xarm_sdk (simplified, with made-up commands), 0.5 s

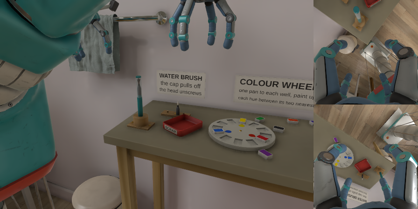R 350 -380 1150, 0 0 -100, 7 100 0, 100, tips 0 -57 123, 56 0 123, 0 56 123, -56 0 123. L 356 -62 1116, 11 -15 -98, -3 -99 15, 99, tips 0 57 123, 56 0 123, 0 -56 123, -56 0 123. Base. Camera -82 -559 1187, 78 52 -35, 54 -84 -3
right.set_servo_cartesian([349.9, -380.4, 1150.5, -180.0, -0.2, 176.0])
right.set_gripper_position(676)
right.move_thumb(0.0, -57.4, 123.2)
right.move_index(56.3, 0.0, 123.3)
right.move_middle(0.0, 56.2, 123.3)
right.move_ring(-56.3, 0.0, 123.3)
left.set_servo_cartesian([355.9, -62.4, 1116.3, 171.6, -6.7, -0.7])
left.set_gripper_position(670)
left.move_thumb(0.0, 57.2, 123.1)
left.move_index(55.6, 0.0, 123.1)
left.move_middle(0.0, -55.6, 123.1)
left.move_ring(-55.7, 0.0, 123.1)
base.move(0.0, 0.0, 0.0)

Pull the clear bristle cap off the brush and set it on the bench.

right.set_servo_cartesian([382.1, -314.5, 1145.9, -180.2, -0.1, 165.7])
right.set_gripper_position(458)
right.move_thumb(0.0, -44.8, 123.3)
right.move_index(34.1, 0.0, 123.4)
right.move_middle(0.0, 34.1, 123.4)
right.move_ring(-34.1, 0.0, 123.4)
left.set_servo_cartesian([369.6, -52.8, 1079.1, 153.7, -20.0, 0.7])
left.set_gripper_position(446)
left.move_thumb(0.0, 43.6, 123.2)
left.move_index(33.5, 0.0, 123.3)
left.move_middle(0.0, -33.5, 123.3)
left.move_ring(-33.5, 0.0, 123.2)
base.move(0.4, 0.0, 0.0)
